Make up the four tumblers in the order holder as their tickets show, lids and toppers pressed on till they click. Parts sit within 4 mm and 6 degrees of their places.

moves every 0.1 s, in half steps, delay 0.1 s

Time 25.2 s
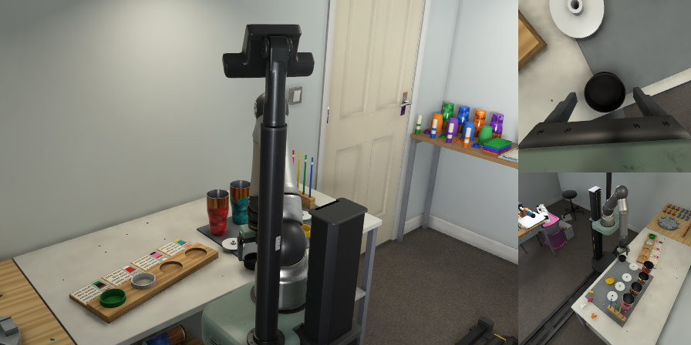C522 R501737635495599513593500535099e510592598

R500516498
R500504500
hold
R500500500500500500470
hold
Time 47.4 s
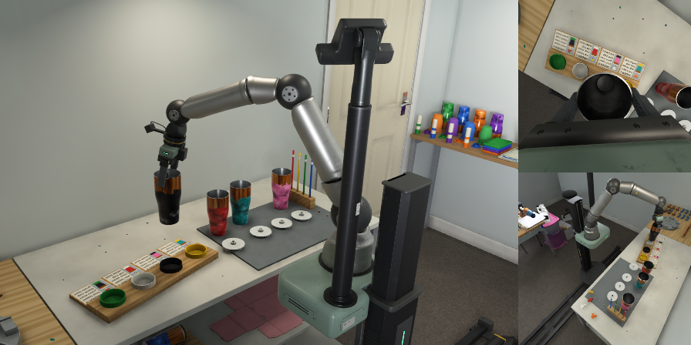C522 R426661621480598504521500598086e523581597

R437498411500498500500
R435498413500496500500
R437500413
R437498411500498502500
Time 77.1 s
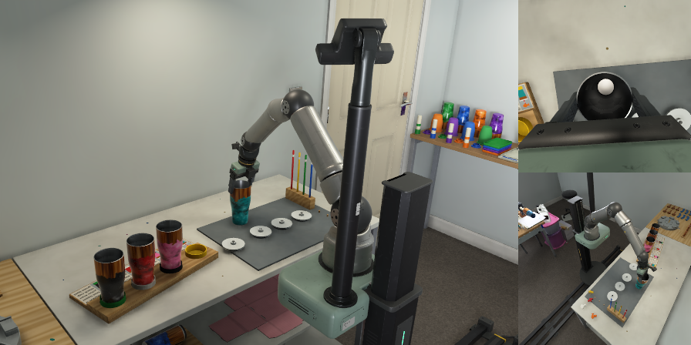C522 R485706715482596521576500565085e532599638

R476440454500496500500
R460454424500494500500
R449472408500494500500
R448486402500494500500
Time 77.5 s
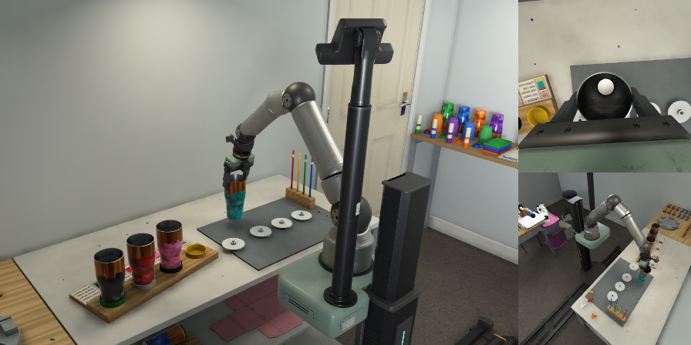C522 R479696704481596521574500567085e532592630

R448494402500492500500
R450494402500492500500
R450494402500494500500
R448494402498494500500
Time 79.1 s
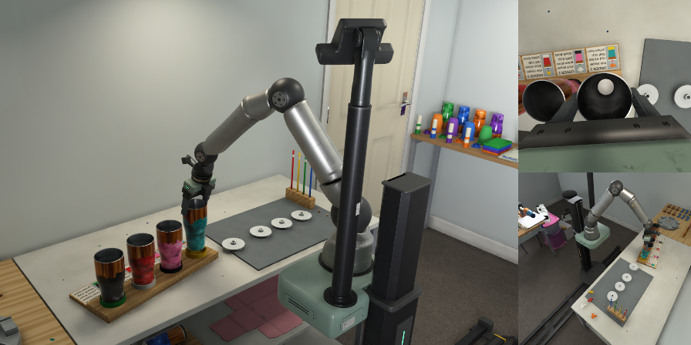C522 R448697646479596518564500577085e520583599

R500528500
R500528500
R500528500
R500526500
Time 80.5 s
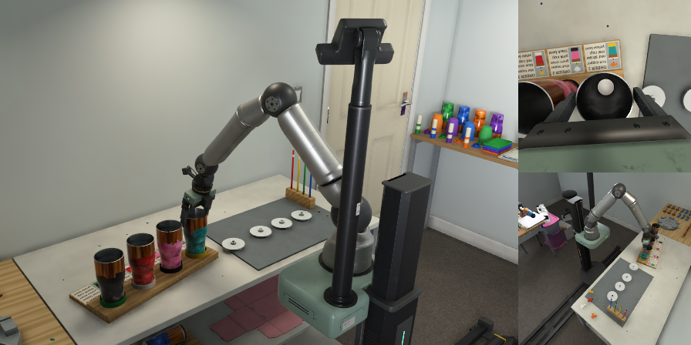C522 R448706646478596518564500577098e516587602

R504444501500500498492
R520430510500498498500
R538432525498494498484
R563460538497490496500
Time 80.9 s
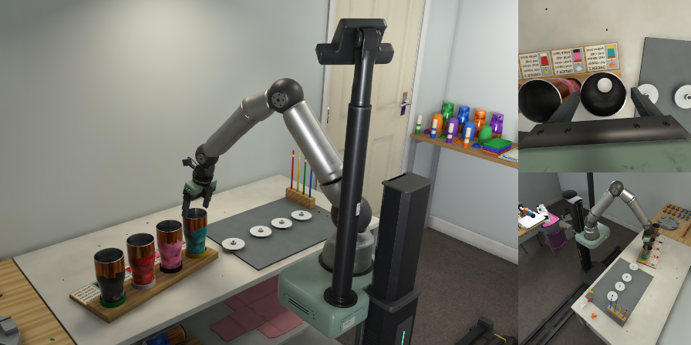C522 R449696646479596518563500578090e522582600

R581492549497488496484
R588510554497486495500
R588516554497486495488
R575534546497488496500
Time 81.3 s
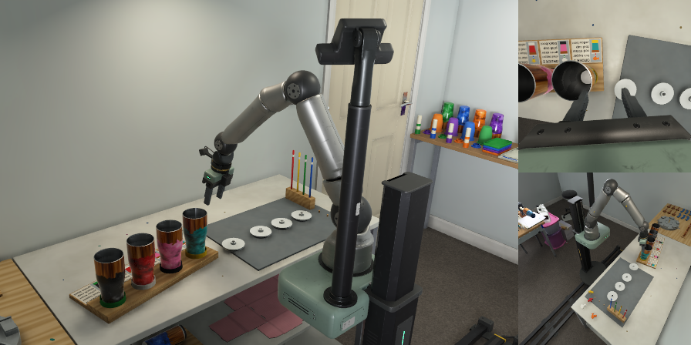C522 R469693658481597513555500584046e535578607

R560558537497490496500
R539582523
R521598512500498498500
R509604504
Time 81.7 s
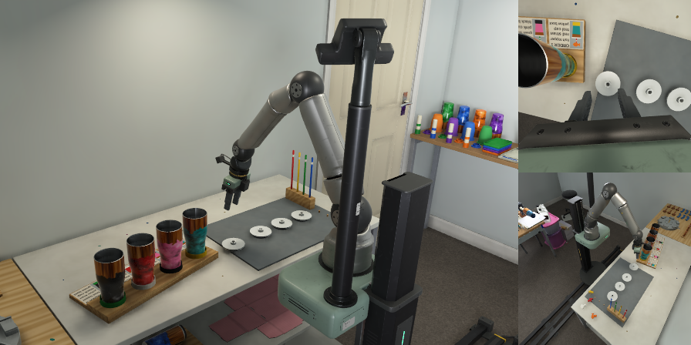C522 R479704665482598510550500587046e535581615

R505600503
R502580502
R500554500
R500526500
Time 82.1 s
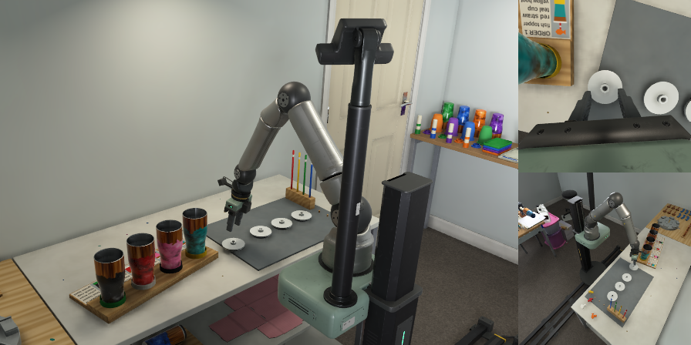C522 R481727666482598510549500587046e526593627

R500508500
hold
hold
R500522500
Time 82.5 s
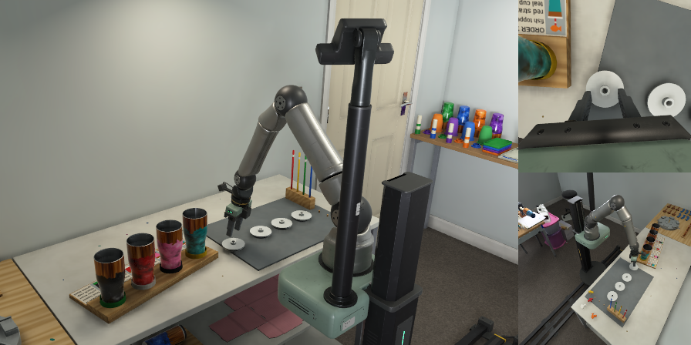C522 R481729665482598510549500587046e526594627

R500544500
R500550500
R500542498
R500524500
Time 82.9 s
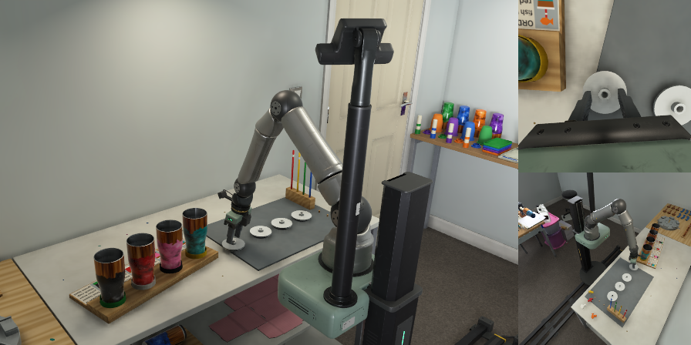C522 R481739665482598510549500587046e522600632

hold
hold
R500500500500500500460
R500500500500500500460
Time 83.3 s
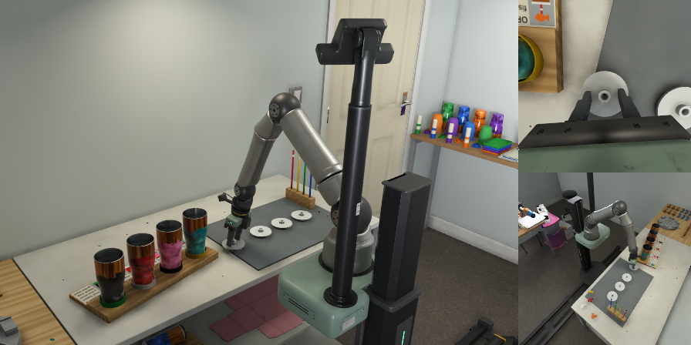C522 R481740665482598510549500587032e522601632

R500500500500500500468
hold
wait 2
R500470500
R498438498
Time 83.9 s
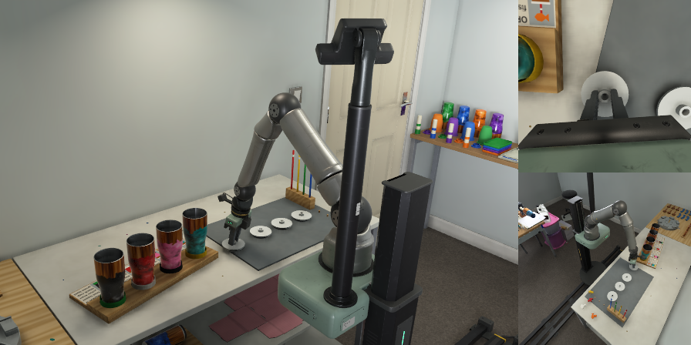C522 R481737666482598510549500587021e523599631

R497412495
R494400493
R489392488
R482394481
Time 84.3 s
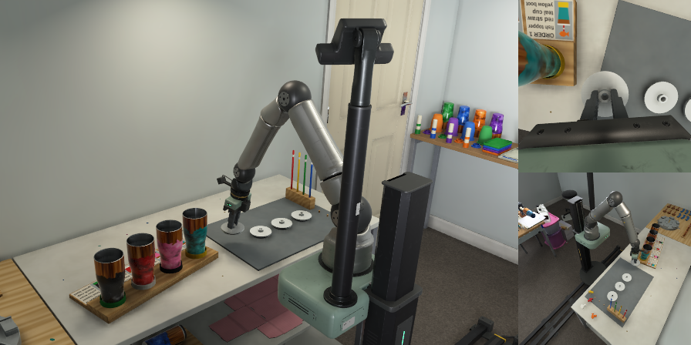C522 R479716664482598511549500587021e530586620

R474398475500498500500
R467404466500496500500
R454418452500492500500
R441434441500490500500
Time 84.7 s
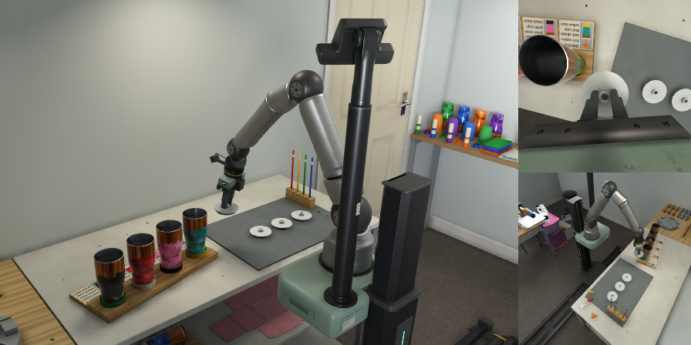C522 R473697657482598510547500588021e535579609

R433454430500492500500
R428472425498492500500
R423480424500490500500
R423482422500492500500
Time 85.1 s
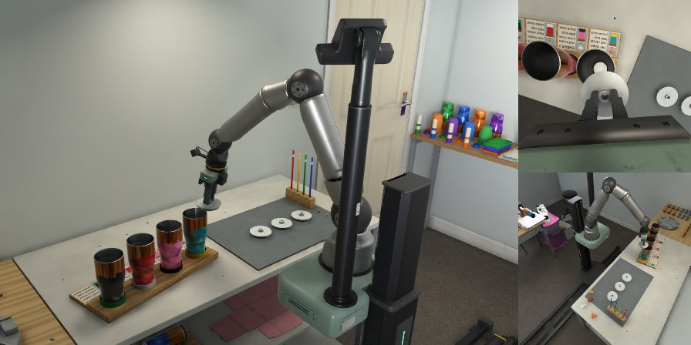C522 R456687640481598509540500592021e532577599

R425482419500492500500
R425482421498490500500e466510472
R425482423500490500500
R425480421500492502500
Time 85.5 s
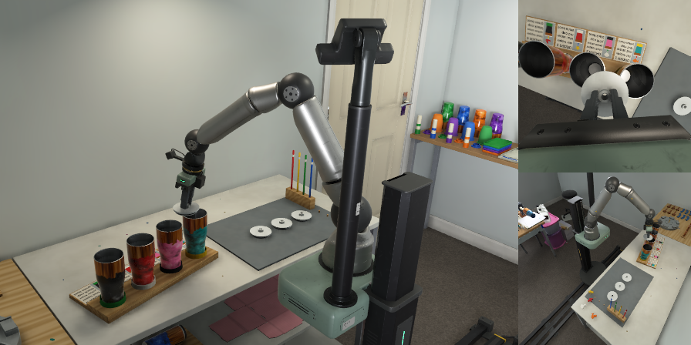C522 R441683624481598507535500594021e527578595

R425480421500492502500
R425480423500492500500
R425482421500492500500
R425482421500490500500
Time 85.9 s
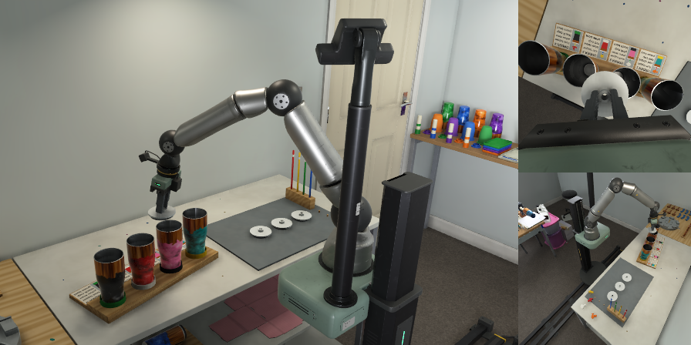C522 R425679607480598507529499596021e518582590

R425480421498490500500
R423482422498492502500
R425488423500490502500
R425498423500490500500
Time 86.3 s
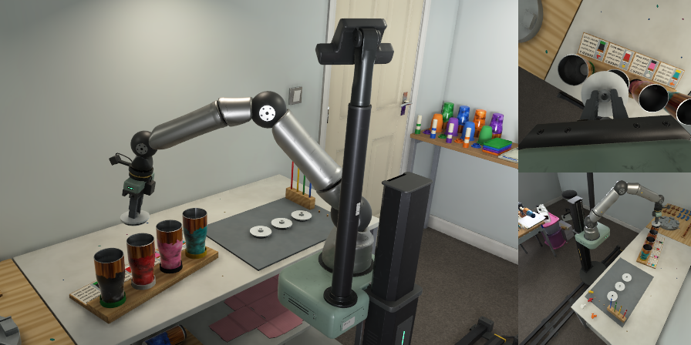C522 R406675587480598504521500598021e504592583

R430524428500492500500
R443550438500494502500
R466556462
R485550487
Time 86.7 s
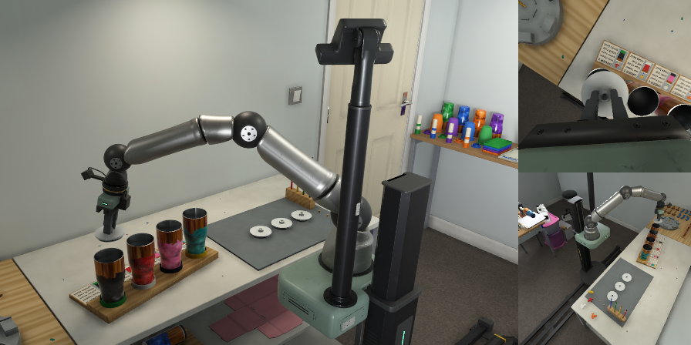C522 R393683574480598504517500599021e493604577

R496530499
hold
hold
hold
R502518500
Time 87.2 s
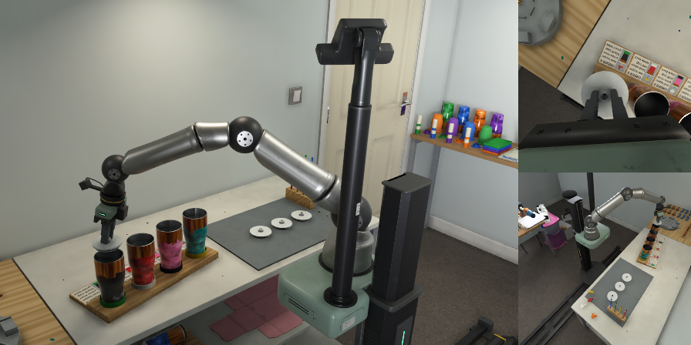C522 R393687574479598504517500599021e492605577

R502536500
R502538500
R502528500
R502522498
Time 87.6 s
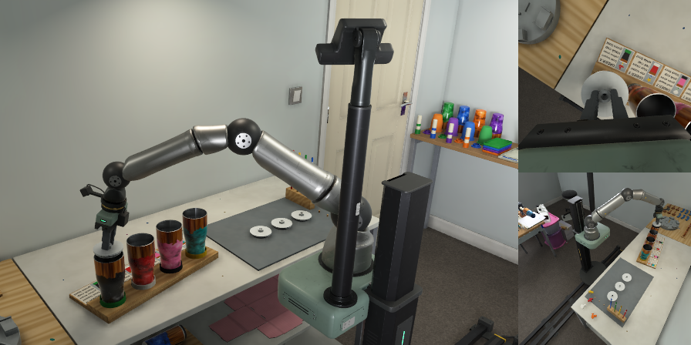C522 R393694574479598504517500599021e491607577

R498520498
R498524500
R498528502
R500532500
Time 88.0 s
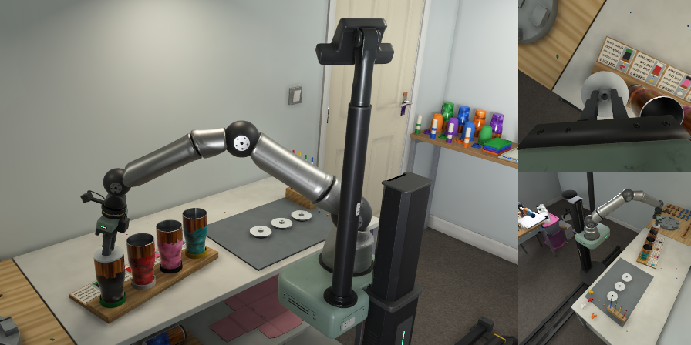C522 R393697574479598504517500599021e490608577

R500540500
R500542500
hold
hold
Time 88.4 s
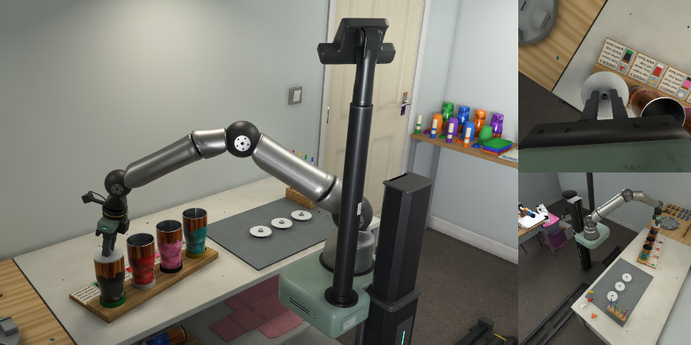C522 R393698574477597504517500599021e490608577

R502524500499498494509
R504508499
R504500499
R502496500
R500490500500500500509
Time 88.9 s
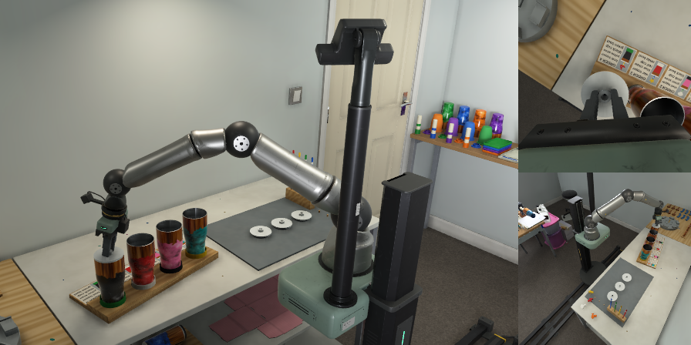C522 R393698574480598503516500599022e490609577

R498484500
hold
R500492500
hold
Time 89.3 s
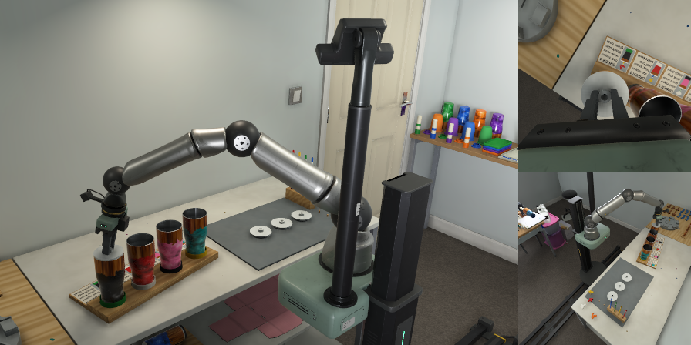C522 R393696574480598503516500599022e490608577

hold
R500508500
R500516500
hold
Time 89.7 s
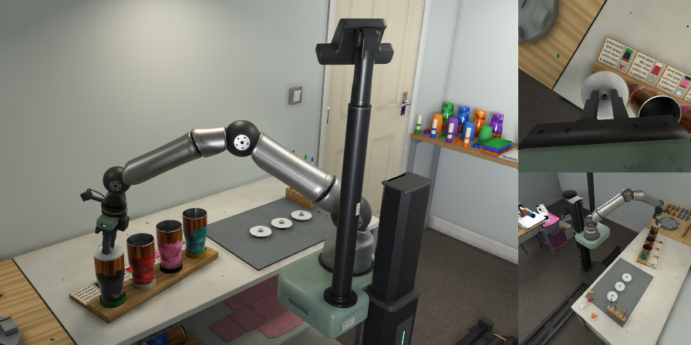C522 R393696574479598503516500599022e490608577

hold
hold
hold
R500500500500500500519
hold
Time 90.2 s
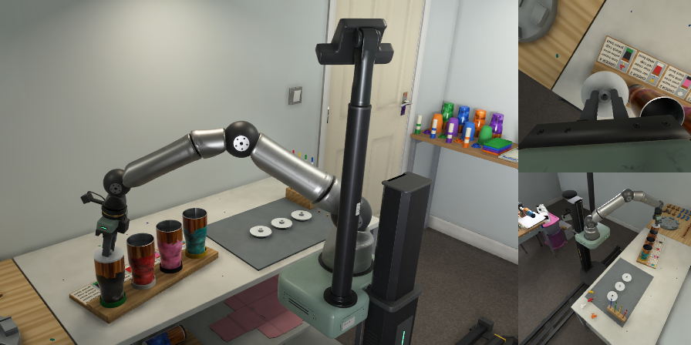C522 R393698574479598504516500599022e490608577

hold
hold
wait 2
R500474500
R503446504
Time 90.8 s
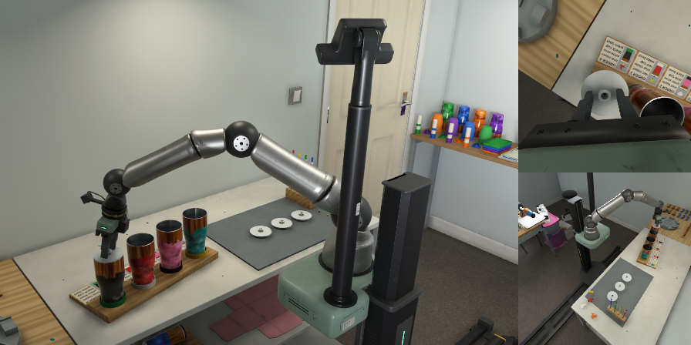C522 R393697574480598504516500599041e490608577

R513422512
R523414524
R541424543500504498500
R557446558500508498500
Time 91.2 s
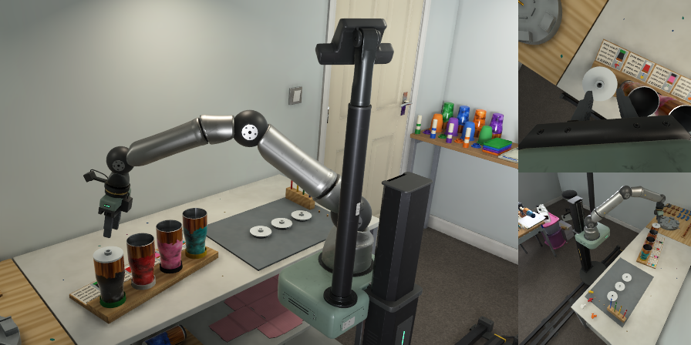C522 R398678579479598504518500598041e498598580

R567474570500510498500
R572494573500512498500
R572510575500512498500
R570518574500510498500
